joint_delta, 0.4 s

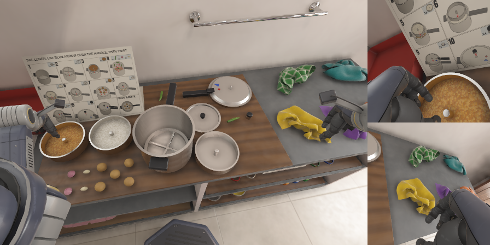R joints 66 48 -55 116 31 -102 31, 456 -342 256, 0 0 -100, 94 -35 0, 16, tips 15 25 125, 15 69 126, 6 43 74, -10 41 66, -21 39 60. L joints 96 36 -62 92 20 -75 22, 383 569 109, -2 -2 -100, -64 -76 3, 14, tips 15 -26 125, 15 -67 126, 6 -43 74, -10 -40 66, -22 -39 60. Torso joints 642. Base. Head 10 54. Camera 104 13 693, 57 10 -81, 18 -98 0

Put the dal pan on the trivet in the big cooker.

R499502501500501499501499t500500500i500499500m500500500r500500500l500500499 L481442544477456534464501t500500500i500499500m500500500r500500500l500500500 T499 B500500500
